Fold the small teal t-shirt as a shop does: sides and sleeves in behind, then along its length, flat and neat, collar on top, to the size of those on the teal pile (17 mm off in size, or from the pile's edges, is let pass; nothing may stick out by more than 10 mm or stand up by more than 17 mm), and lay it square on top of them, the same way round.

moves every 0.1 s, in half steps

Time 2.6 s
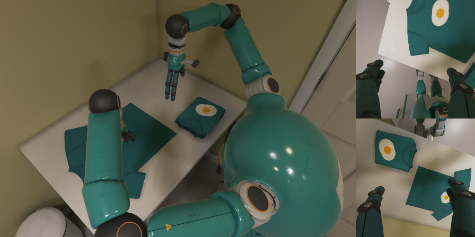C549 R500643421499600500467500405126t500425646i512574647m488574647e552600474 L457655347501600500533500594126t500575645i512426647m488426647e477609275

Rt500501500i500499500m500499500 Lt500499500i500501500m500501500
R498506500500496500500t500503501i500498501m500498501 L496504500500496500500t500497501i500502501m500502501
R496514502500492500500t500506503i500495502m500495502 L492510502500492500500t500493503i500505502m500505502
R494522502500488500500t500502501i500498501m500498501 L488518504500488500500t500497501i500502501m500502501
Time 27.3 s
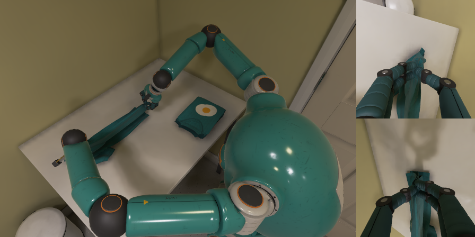C549 R464690442461587532567550445000t500494643i512507644m488508645e537622477 L399695371461586532434450555000t500507643i512494645m488493645e465630292

R518522486 L520520484
R516520486 L520518484
R516520486 L518516484
R516518488 L518516486
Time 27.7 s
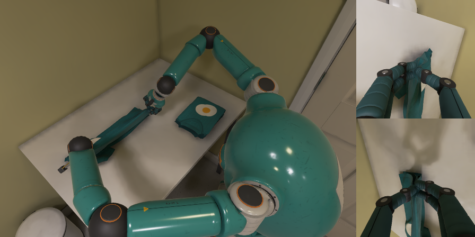C549 R467695439461587532567550445000t500494643i512507644m488508645e536624477 L404699368461586532433450555000t500507643i512494645m488493645e466630287

R514516490 L516514488e504494488
R512514492 L514512488
R508510494 L508504492
hold
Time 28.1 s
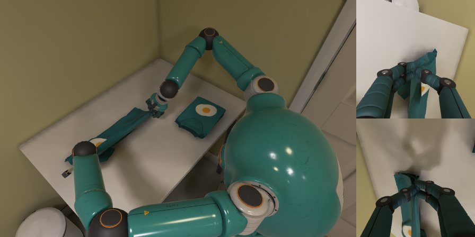C549 R470698437461587532567550445000t500494643i512507644m488508645e535626477 L407701365461587532433450555000t500507643i512494645m488493645e466630284

hold
hold
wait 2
R504504496 L504506496
R510508494 L510510492
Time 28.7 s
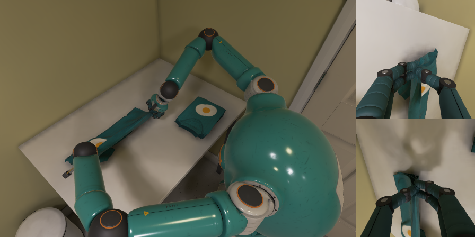C549 R470699436461587532567550445000t500494643i512507644m488508645e535626477 L407702365461587532433450555000t500507643i512494645m488493645e466630284

R512512492 L514512488
R512514490 L514512488
R514516488 L514514486
R516516488 L516514486
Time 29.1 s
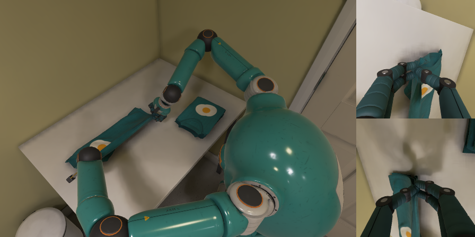C549 R473702434461587532567550445000t500494643i512507644m488508645e534627476 L411705362461587532433450555000t500507643i512494645m488493645e467630281

R516518488 L518514486
R516518488e492502494 L516516486
R516518488 L514516488
R514516488 L514516488
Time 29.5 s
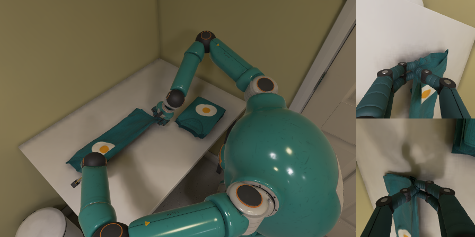C549 R477706431461587532567550445000t500494643i512507644m488508645e532628475 L414708359461587532433450555000t500507643i512494645m488493645e468631278

R514518490 L514516488
R514516490 L514514490
R514514490 L512512490
R512512490 L508510492
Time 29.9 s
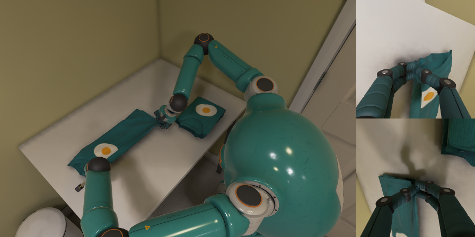C549 R480709429461587532567550445000t500494643i512507644m488508645e530630475 L417711357461587532433450555000t500507643i512494645m488493645e469632275

R510512492 L506510492
R508510494 L506508494
L504504496
hold
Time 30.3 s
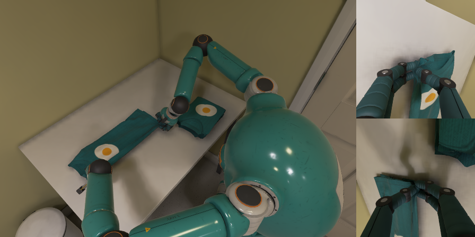C549 R481711428461587532567550445000t500494643i512507644m488508645e529632474 L418712356461587532433450555000t500507643i512494645m488493645e469632274

R500500500
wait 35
R502500500 L504502496
L508502494
R502502498 L510502492
L510502492
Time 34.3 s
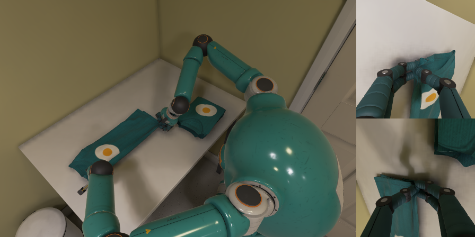C549 R481711427461587532567550445000t500494643i512507644m488508645e529632474 L419712355462587532433450555000t500507643i512494645m488493645e470632273

hold
hold
hold
R502498500i500486494 L500498498t500482490i500514493m500515493
Rt500511495i500492497m500490496 L502498498t500488494i500508496m500509496
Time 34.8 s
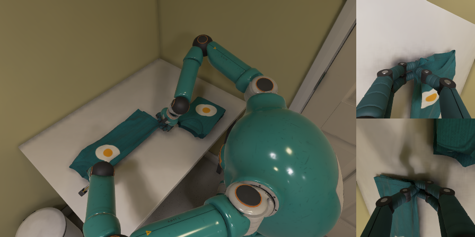C549 R481711427461587532567550445000t500494643i512507644m488508645e529632474 L420713354462587532433450555000t500507643i512494645m488493645e470632272

R502498498t500496500i500504500m500502499 L502498498t500503500i500496500m500497500
R502498498t500490502i500508502m500506501 L502498498t500508502i500492502m500493502
Rt500482503i500515502m500514502 Lt500517502i500484502m500485502
R502498500t500488503i500509502m500509502 L502496500t500511502i500491502m500491502
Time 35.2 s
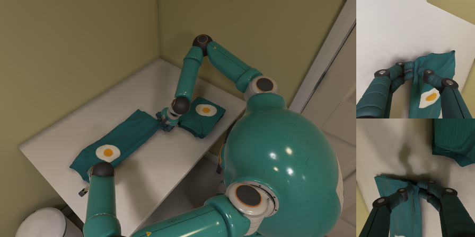C549 R482711427461587532567550445012t500485645i512514646m488514646e529632474 L420712353462587532433450555011t500514645i512487646m488487646e470632271

R502496498t500488501i500512501m500512501 L502496500t500512501i500488501m500488501
R502496496 L504498498i500493500m500493500
R504498496i500505500 L504500496
R506500496i500503500 L504500496e502494498
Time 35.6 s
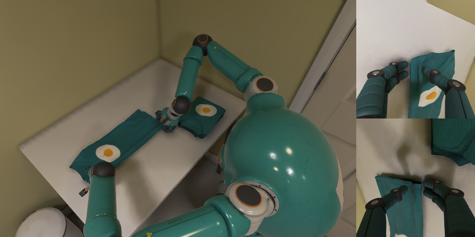C549 R482710426461587532567550445033t500474646i512524647m488524647e529631474 L421712353461587532433450555032t500526646i512476647m488477647e471632271

R508502494 L508500494i500498500m500497500e504494494
R512500490 L512498490e506494490
R516498486 L516498486m500499500
R516494486 L518494486
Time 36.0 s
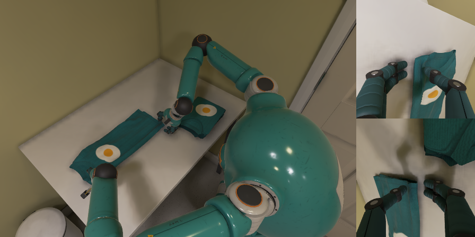C549 R485710424461587532567550445034t500473646i512525647m488525647e528631473 L423711351461587532433450555034t500526646i512475646m488475647e472630268

R518492486 L518492486
R518484486 L516486486
R516476488498500496500 L516476488498500496500
R512466488494500494500 L514464488496500494500
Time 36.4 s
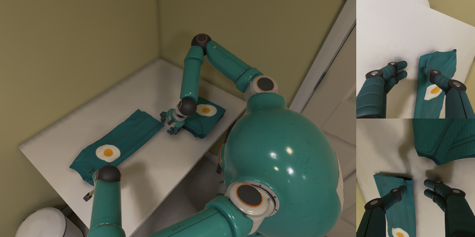C549 R489706421462587531568549445035t500473646i512525647m488525647e528629472 L427708348462587531433451556034t500526646i512475646m488475647e474629265

R508454494492502490500 L508454492492500490500
R504446498490500486500 L504448498488500486500
R496444502488500484500 L498444504486500484500
R490444508486500482500 L492442508486500482500e492470534
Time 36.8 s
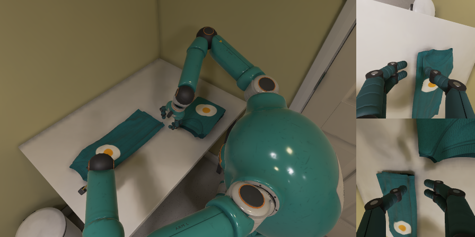C549 R490697420469592526571540442035t500473646i512525647m488525647e533622474 L429698347469592525429460558034t500526646i512475646m488475647e475624266

R484444512484500482500 L486442512486500482500
R482444514486500484500e526478510 L482444514486500482500
R480452516488500484500e518482506 L480454516486500484500
R482464514488500486500e512490504 L482464516488500486500
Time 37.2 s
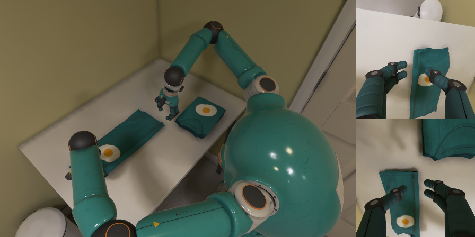C549 R486683423483598514575522438035t500473646i512525647m488525647e539618477 L425685350483598514425478562034t500526646i512475646m488475647e472618277

R490482510492500492500 L490480510492500492500
hold
R500500500
hold
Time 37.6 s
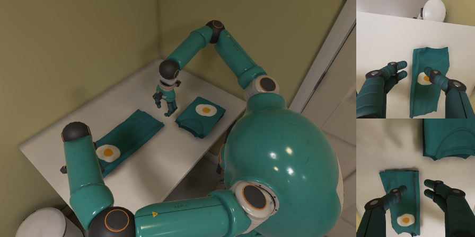C549 R485681424487599510576517437035t500473646i512525647m488525647e540618477 L424682351487599511424483563034t500526646i512475646m488475647e471618281

hold
B500503496
B501507488
B502512478
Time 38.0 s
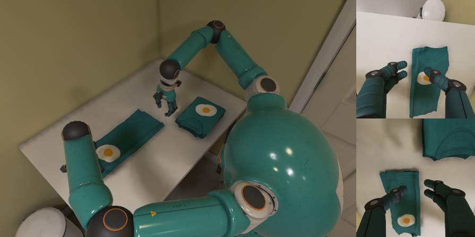C549 R486681425487599511575517436035t500473646i512525647m488525647e541618477 L423682352487598511425483564034t500526646i512475646m488475647e469618281

R498500498 L498502498 B503517470
B504521463
B505525456
B505528450
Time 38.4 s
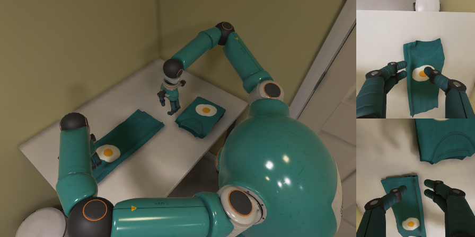C549 R490681427488599512567517428035t500473646i512525647m488525647e551618473 L420682362488599512433483572034t500526646i512475646m488475647e457618287

B506531446
B506533442
B507535438
B507536436
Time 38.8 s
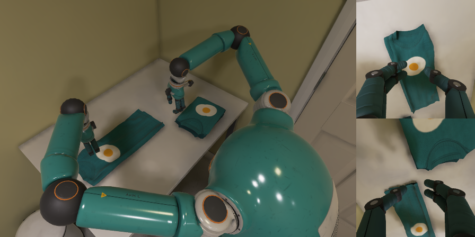C549 R497681430490598514554517417035t500473646i512525647m488525647e565618464 L417683379490599514447483583034t500526646i512475646m488475647e440618298

B507536436
B507535437
B507534440
B507532442
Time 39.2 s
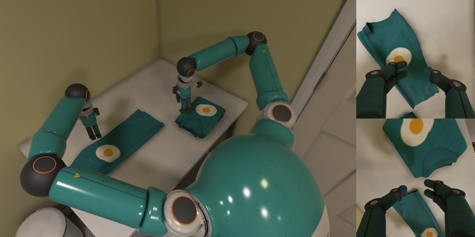C549 R505681432493598516537517409035t500473646i512525647m488525647e579618452 L416682397493599516463483591034t500526646i512475646m488475647e424618313

B506530447
B505527452
B504524458
B503520465
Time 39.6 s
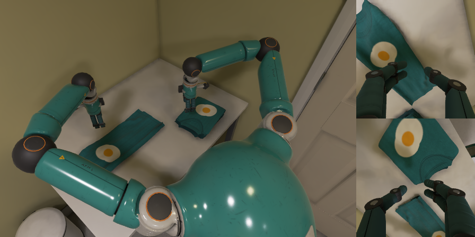C549 R512681433496599517523517404035t500473646i512525647m488525647e588618442 L419683411496599517478483596034t500526646i512475646m488475647e414618327

B502515473
B502510482
B501505491
hold
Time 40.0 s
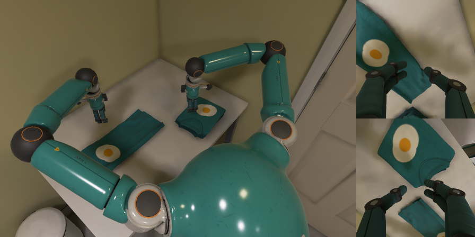C549 R514681433497599517517517403035t500473646i512525647m488525647e591618437 L420683417497599517483483597034t500526646i512475646m488475647e410618333

hold
R488502492500504500500 L502502498500504500500
R474506486498510500500t500499500i500501500m500501500 L500506498498510500500t500501500i500499500m500499500
R466508482498512500500 L500510498496512500500
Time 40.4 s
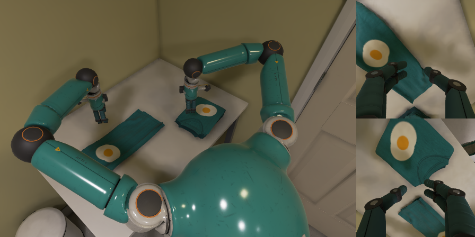C549 R512682431497599516513517402035t500473646i512525647m488525647e587618437 L420683416497599516487483598035t500526646i512475646m488475647e410618333

R462510478498514502500i500502500m500502500 L502510498498512500500t500502500i500498500m500498500
R458510476496516502500t500499500i500501500 L504508498498516502500i500499500
R456510474496516500500t500498500i500502500m500502500 L502508496496518502500t500502500i500498500m500498500
R452512473496516500500e444500497 L502510496496518500500
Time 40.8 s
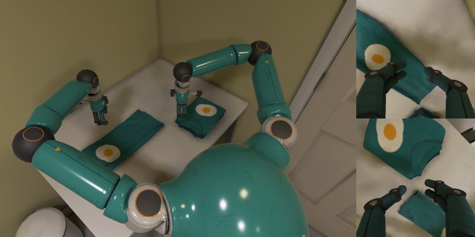C549 R504684426498599514504514401038t500472646i512527647m488527647e576619438 L421685416498599515497485599038t500528646i512473646m488473647e410619333

R448512473496518502500t500498500i500502500m500502500e440498493 L502512498496518500500t500502500i500498500m500498500
R446512471496520502500 L502514496496518502500
R444512469496520502500t500498500i500502500m500502500 L504514496496520502500t500502500i500498500m500498500
R442514469496520502500 L504514496496520500500
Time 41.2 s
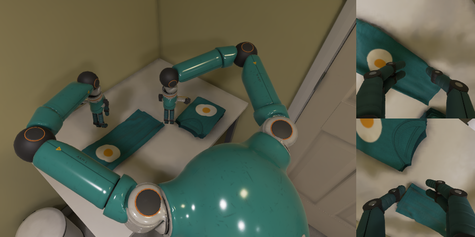C549 R491687419500599511487511401042t500470646i512529647m488529647e563619436 L422688415499599511513489599042t500530646i512471647m488471647e410621334

R442512469496520502500t500498500i500502500m500502500 L504512496496520500500t500502500i500498500m500498500
R440514467496522502500 L502514494496522502500
R440514467496522502500t500498500i500502500m500502500e438506477 L502514496496522502500t500502500i500498500m500498500
R440514467496520500500e438506473 L502514496496522502500i500498500
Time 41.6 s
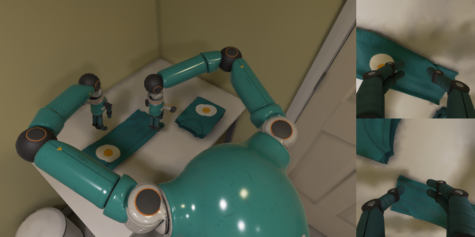C549 R478690411500600508471508405046t500468646i512531647m488531647e548622432 L422691414500600508529492595046t500532646i512469647m488469647e410622335

R442512469496520502500t500498500i500502500m500502500e440512473 L504514496496520502500t500502500i500498500m500498500
R444514469496520502500i500502500e446512473 L504512496496520500500i500498500m500498500
R444514469496520502500t500498500i500503500m500502500 L504512496496520500500t500502500i500498500m500497500
R446514469496520502500t500498500i500502500m500502500 L502512496496520502500t500502500m500498500
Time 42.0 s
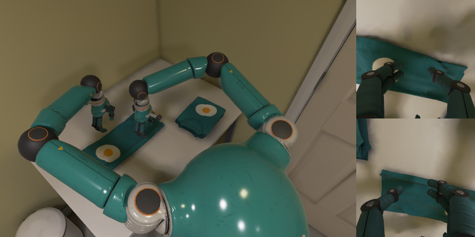C549 R467692405501600505459505409049t500467646i512532647m488532647e536624425 L423693413501600506542494591049t500533646i512468647m488468647e410623336

R448514471496520502500t500498500i500502500m500502500 L502514496496518502500t500502500i500498500m500498500
R450510475498518502500m500502500 L502510498496518500500
R454510474498516502500t500498500i500502500m500502500 L502510496496516500500t500502500i500498500m500498500
R458510476498514502500 L502510496496514502500
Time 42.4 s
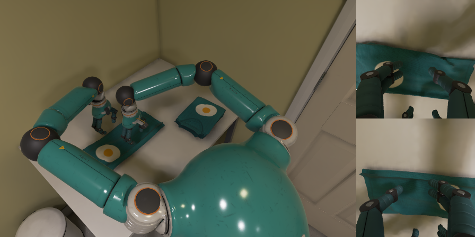C549 R455695399501600503446502416052t500465646i512534647m488534647e526628418 L423696412501600502554498584052t500535646i512466646m488466647e410625338

R462508478496514500500m500502500 L502510498498514502500i500498500
R466508480496512500500t500499500m500501500e474504470 L502508498498512500500t500501500
R470506484498510502500e478502474 L502506498498510500500
R482502490500506502500 L502504498498506500500
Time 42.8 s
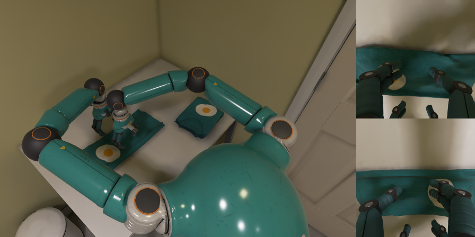C549 R447697394500600500437500422055t500463646i512535647m488536647e519630412 L424698411500600500563500578055t500537646i512464646m488465647e410626338

L500500500
hold
hold
R500506500 L500506500
